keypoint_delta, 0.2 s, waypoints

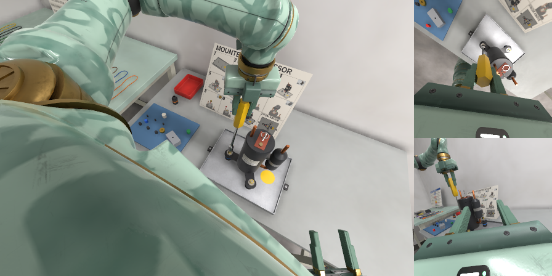R 289 450 -1, -3 -25 97, 100 -1 3, 60. L 94 338 290, 0 100 0, 100 0 -7, 28. Base. Head 44 59. Camera 665, 0 86 51, 100 0 0

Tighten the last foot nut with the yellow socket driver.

R500500500 L520489513490501511510501504 B500500500 E499500
